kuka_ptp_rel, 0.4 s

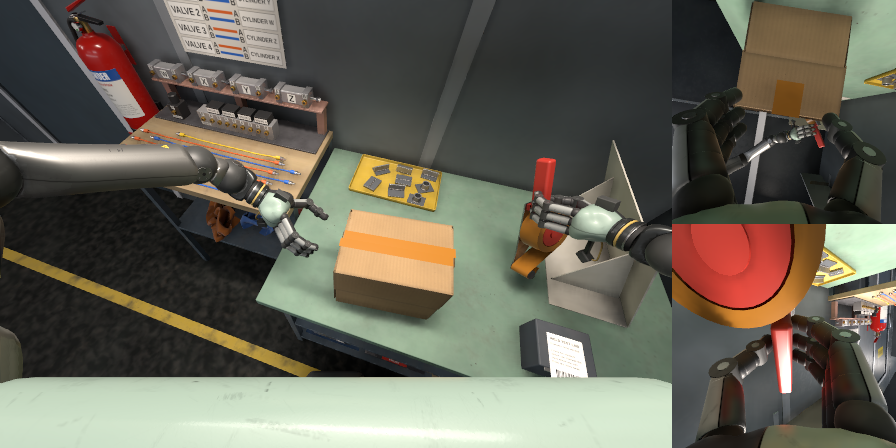R joints 29 101 -72 107 18 12 -10, 534 -499 255, 84 32 -43, -37 93 -4, 16, tips 0 -19 145, 23 15 146, 0 15 146, -23 14 146. L joints 89 41 -121 92 -20 46 -37, 487 49 198, -29 -80 -52, 95 -29 -10, 92, tips 0 55 145, 23 -54 147, 0 -54 147, -23 -54 147. Torso joints 834. Base. Head 0 55. Camera 127 -2 750, 57 0 -82, 0 -100 0

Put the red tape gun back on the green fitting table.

R: PTP_REL {A1 -0.33, A2 -7.93, A3 3.51, A4 -6.37, A5 -11.66, A6 -2.26, A7 -3.24}
R: GRIP(0.8)
L: PTP_REL {A1 -1.07, A2 -1.03, A3 -0.23, A4 -1.02, A5 1.58, A6 2.03, A7 -3.30}
L: GRIP(91.6)
